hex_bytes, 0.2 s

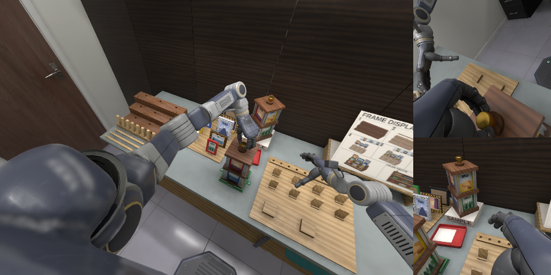R 376 587 338, -51 81 28, 49 0 87, 96, tips 15 -31 112, 21 124 112, 4 125 113, -13 125 109, -29 120 90. L 165 567 461, 0 100 0, -57 0 82, 21, tips 15 -29 124, 24 -65 125, 7 -66 125, -10 -43 56, -22 -42 51. Base. Head 30 48. Camera 873, 0 75 66, 100 0 0

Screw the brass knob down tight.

8067FD8018008008000008008008008008008008008008008008008008008008008038037FF800800800EE780686982980D7C38117FE7BC820800800800800800800800800800800800
